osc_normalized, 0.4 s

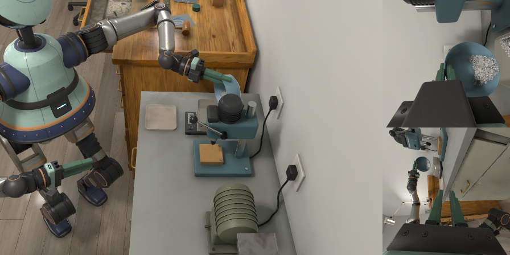R 392 -74 56, 21 95 -22, -3 -21 -98, 16. L 551 429 219, 91 41 -9, -7 -8 -99, 5. Camera 1090 -424 1075, -42 52 -74, 73 68 7

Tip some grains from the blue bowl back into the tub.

[0.000, 0.000, 0.000, 0.000, 0.000, 0.000, 0.59, -0.003, -0.017, -0.008, 0.022, -0.015, 0.000, 0.99]
